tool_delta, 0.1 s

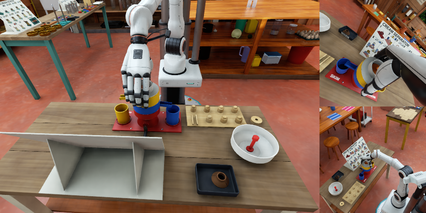R -68 419 584, 1 100 0, -6 0 -100, 124, tips 21 -8 177, 30 140 179, 5 135 178, -17 135 173, -39 135 152. Camera 1328, -1 65 76, 100 2 0

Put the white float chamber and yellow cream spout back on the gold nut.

R500501488500500500501t500500500i500501500m500502500r500504500l500504498
